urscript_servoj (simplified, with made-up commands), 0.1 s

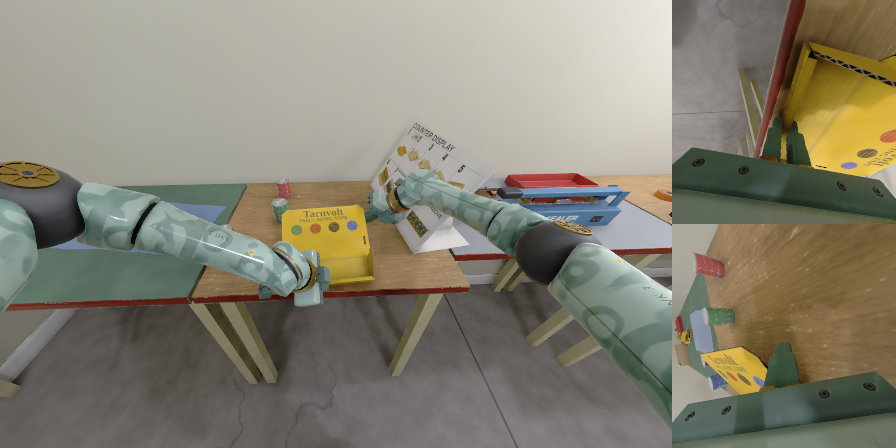R joints 84 22 -84 45 129 -58 -152, 703 -117 924, 33 60 -73, 5 -79 -62, 0. L joints 106 17 -126 108 61 -49 37, 502 10 886, 44 -31 -84, 89 6 44, 8. Torso joints 316. Base. Camera 160 -4 1362, 77 -4 -64, -5 -100 0
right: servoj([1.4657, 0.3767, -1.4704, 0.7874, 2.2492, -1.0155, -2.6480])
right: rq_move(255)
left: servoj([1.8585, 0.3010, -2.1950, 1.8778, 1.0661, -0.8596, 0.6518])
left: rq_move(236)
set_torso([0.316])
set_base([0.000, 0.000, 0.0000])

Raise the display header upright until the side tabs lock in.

right: servoj([1.4960, 0.3682, -1.4712, 0.7832, 2.2777, -1.0784, -2.6099])
right: rq_move(254)
left: servoj([1.8743, 0.2950, -2.1877, 1.7720, 1.3484, -0.7596, 0.3770])
left: rq_move(255)
set_base([0.000, 0.000, -0.0003])
